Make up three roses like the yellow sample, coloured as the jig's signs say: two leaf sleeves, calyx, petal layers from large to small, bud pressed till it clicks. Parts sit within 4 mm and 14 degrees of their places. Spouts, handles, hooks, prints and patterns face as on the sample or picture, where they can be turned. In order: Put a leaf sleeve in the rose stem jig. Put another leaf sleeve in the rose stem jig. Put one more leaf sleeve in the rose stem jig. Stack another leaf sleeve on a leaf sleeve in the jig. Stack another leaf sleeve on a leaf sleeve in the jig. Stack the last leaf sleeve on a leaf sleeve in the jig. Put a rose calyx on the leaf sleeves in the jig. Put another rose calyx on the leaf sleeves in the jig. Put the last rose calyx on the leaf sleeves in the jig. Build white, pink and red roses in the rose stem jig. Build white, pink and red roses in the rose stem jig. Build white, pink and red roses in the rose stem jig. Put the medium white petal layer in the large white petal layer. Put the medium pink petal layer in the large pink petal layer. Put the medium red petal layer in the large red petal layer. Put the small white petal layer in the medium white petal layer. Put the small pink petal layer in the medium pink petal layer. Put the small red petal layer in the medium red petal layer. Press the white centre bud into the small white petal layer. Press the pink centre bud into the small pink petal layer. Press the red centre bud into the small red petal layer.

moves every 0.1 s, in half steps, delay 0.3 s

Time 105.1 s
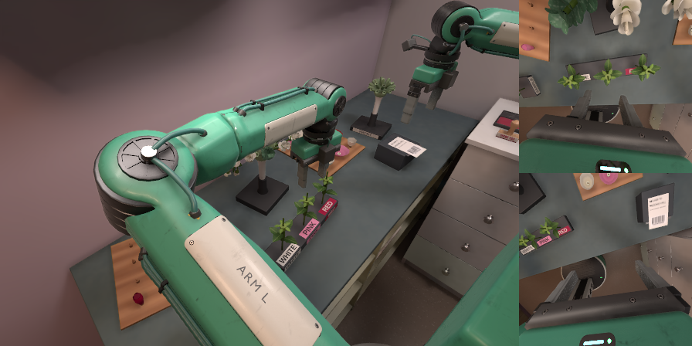C540 R605587413500600499580500560110e694549395 L527611374500600501584499555053e465548301

L400484459500500502500
L399484463
L396486470
L395486476e475512443
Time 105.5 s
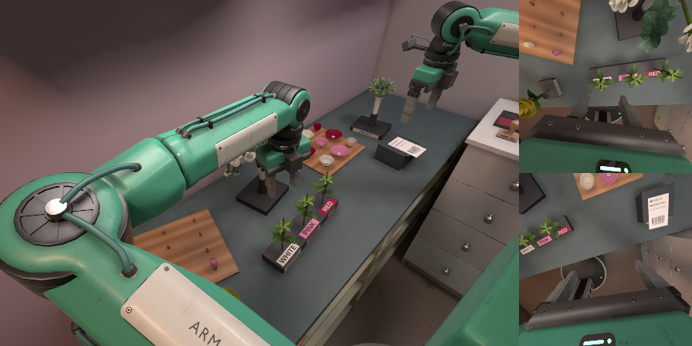C540 R605587413500600499580500560110e694549395 L507607363501600501584499555053e454549283

L396488480e480510449
L396486482e483512456
L393488487e486514466
L393490491
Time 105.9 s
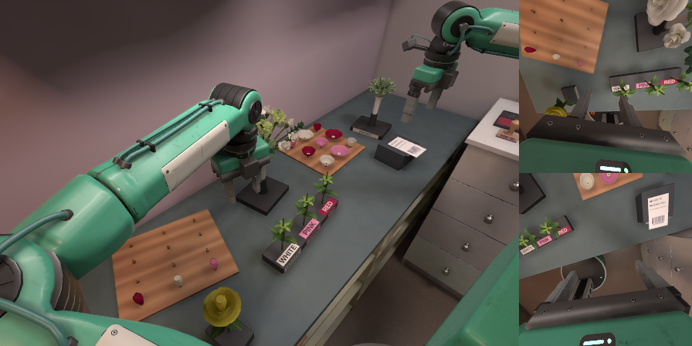C540 R605587413500600499580500560110e694549395 L484604357500600501584499555053e448552270

L394490493
L394490493
L394492495
L394494495e498504500
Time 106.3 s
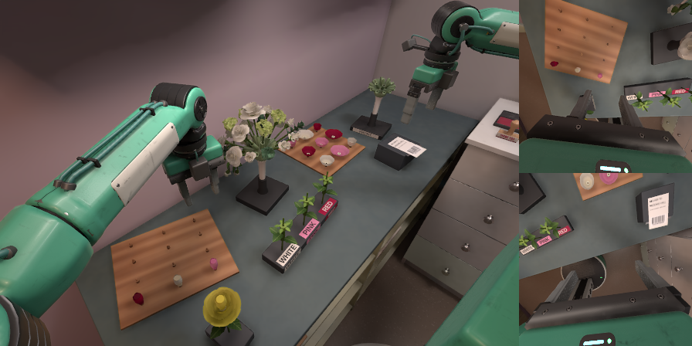C540 R605587413500600499580500560110e694549395 L462602354500600501584499555053e445555262

L394492495
L396492494
L404494493
L416496493
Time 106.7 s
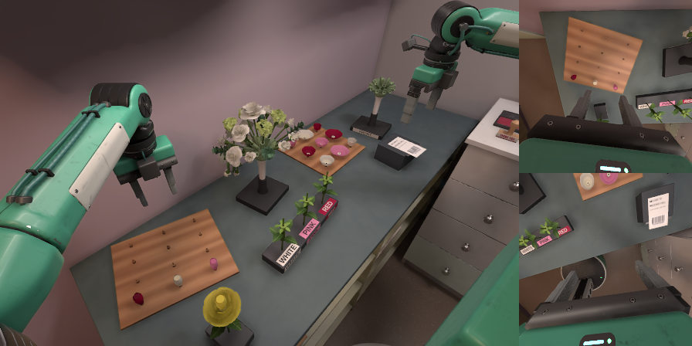C540 R604587413500600500580500560110e694549395 L438601353501600500584499555053e444557261

L438498494
L461498494e504498512
L483498495
hold
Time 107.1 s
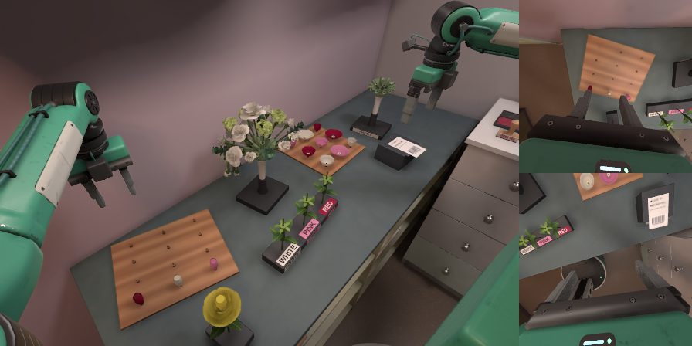C540 R604587413500600500580500560110e694549395 L419600352501600500584499555053e444559263

hold
hold
hold
hold
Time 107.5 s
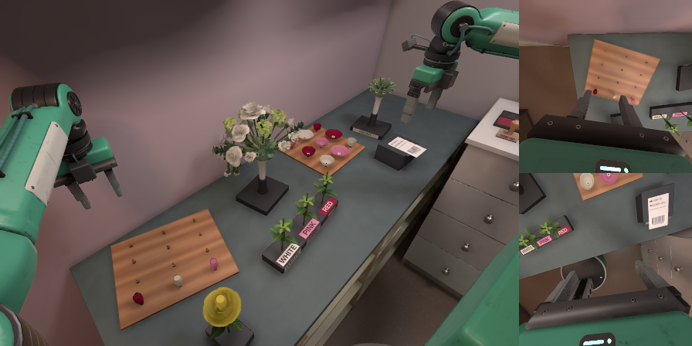C540 R605587413500600500580500560110e694549395 L415600351500600500584500555053e444558263

L502498500
hold
L502498500
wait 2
L502498498
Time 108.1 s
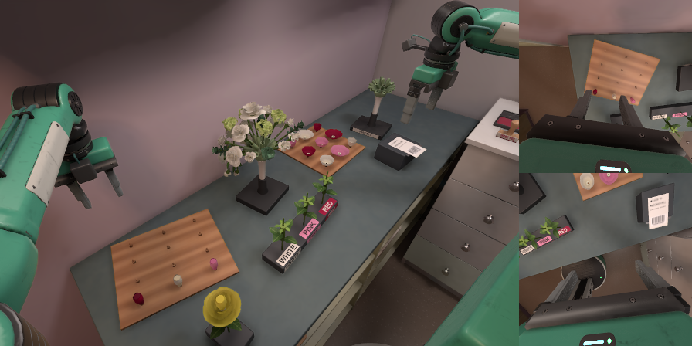C540 R604587413500600499580500560110e694549395 L415600351500600500584500555053e444558263

B500497502
B499489507
B499477515
B499466523
B499455530
B499447535
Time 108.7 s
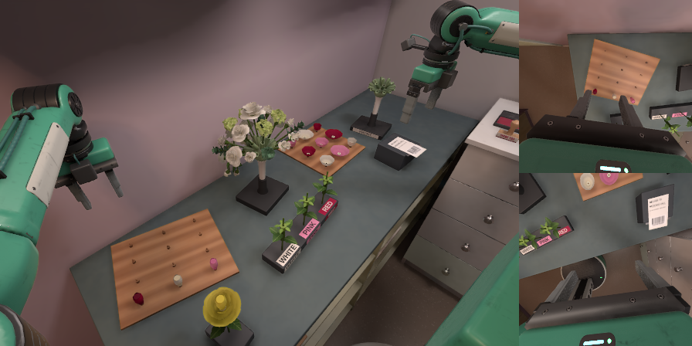C540 R604587414501600500579500561110e695549399 L416600350500600501583499556053e448558263

B499440539
B499436542
B499434544
B500435544
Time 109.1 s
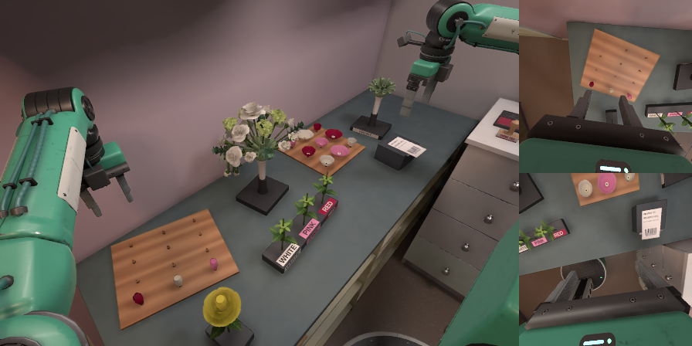C540 R607587426500600500573500568110e699549421 L426600345500600501577500564053e467558261

B500438542
B499443538
B499450534
B499459528
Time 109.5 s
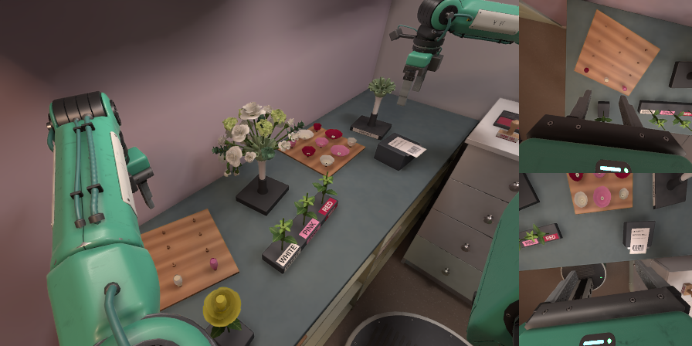C540 R609587443500600500564500577110e700549450 L440600339500600500568500573053e491558261

B499469520
B499481512
hold
hold
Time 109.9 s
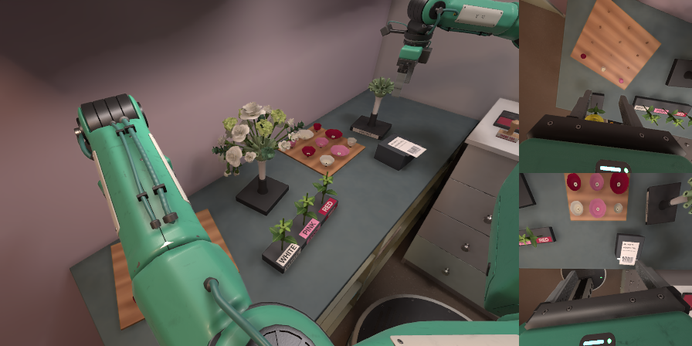C540 R609587456500600499556500583110e699549469 L450600336500600500561500579053e507558262

hold
hold
hold
hold
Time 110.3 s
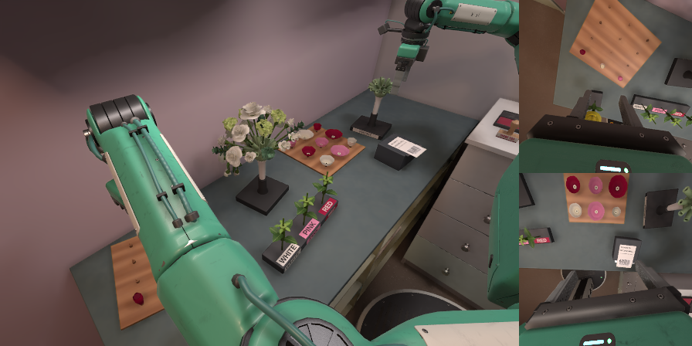C540 R608587457501600500555500583110e699549471 L451600335500600501560500580053e508558262

hold
hold
R483504511
R464512526
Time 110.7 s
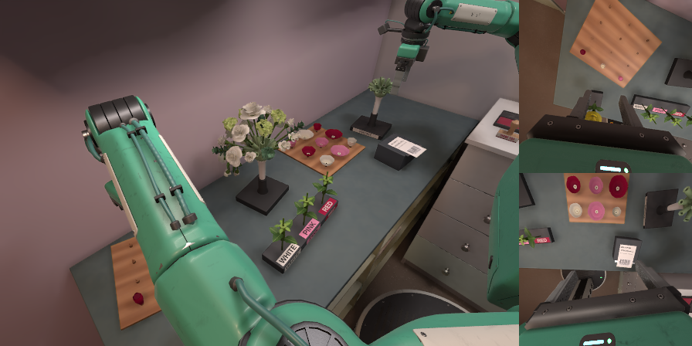C540 R609587458500600500555500583110e699549471 L451600335500600500560500580053e508558262

R444530541500504500500
R433544549500506500472e440486507
R430554554500506500500
R430554554502506502500e430512515
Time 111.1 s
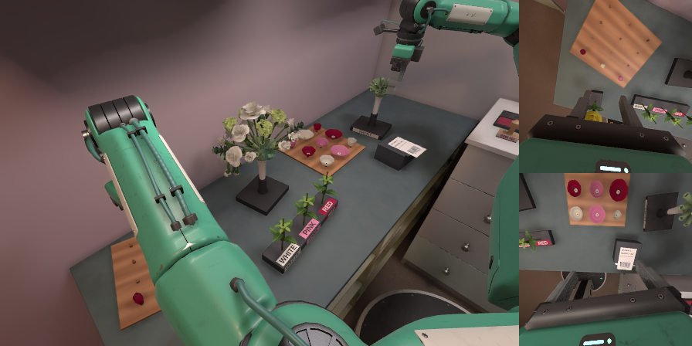C540 R603589461500600500555500583110e693548472 L451600335500600500560500580053e508558262

R430558554502508502500e428522518
R429560552500508502500e425516512
R429560552500508502500e424512506
R431562551502506502500e422514504
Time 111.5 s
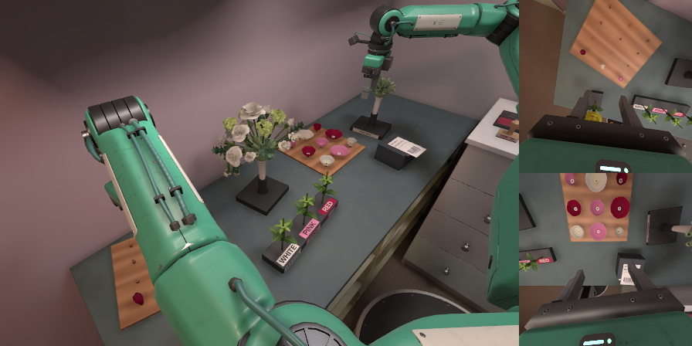C540 R588601473501600500559500580082e679549474 L451600335500600500560500580053e508558262

R433562551502506502500e419520503
R433562549500508502500e417524501
R433564549500508502500e415530497
R433566549502506502500
